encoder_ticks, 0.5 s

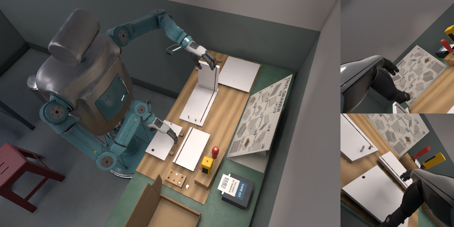R joints 46 11 -67 115 4 -110 65, 423 -25 78, 0 -11 -99, 100 -1 0, 96, tips 15 -27 114, 21 121 115, 4 122 116. L joints 35 72 -16 131 44 -57 43, 519 305 304, 49 -9 -87, -85 15 -50, 66, tips 15 -6 125, 21 -87 125, 4 -87 125. Torso joints 305. Base. Camera 801 -429 1172, -32 42 -85, 89 45 -11
2572,2178,1288,3354,2094,799,2783,96,15,-27,114,21,121,115,4,122,116,2446,2863,1869,3539,2551,1403,2537,66,15,-6,125,21,-87,125,4,-87,125,305,0,0,2048

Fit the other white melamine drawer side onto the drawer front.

2541,2199,1255,3313,2067,871,2812,96,15,-27,114,22,121,114,4,122,116,2445,2864,1870,3538,2551,1404,2536,66,15,-7,124,21,-87,125,4,-87,125,305,0,0,2048
